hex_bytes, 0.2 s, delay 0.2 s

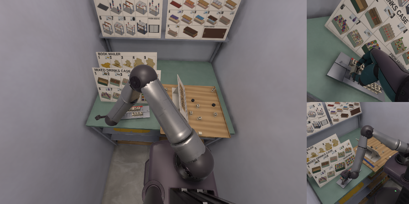R -251 766 392, 1 99 14, -7 -14 99, 9, tips 15 29 124, 15 63 125, 6 45 63, -10 42 56, -22 41 51. Base. Head 3 57. Camera 842, 0 84 54, 100 0 0

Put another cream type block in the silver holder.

8037E8889800800800FFF800800800800800800800800800800800800800800800800800800800800
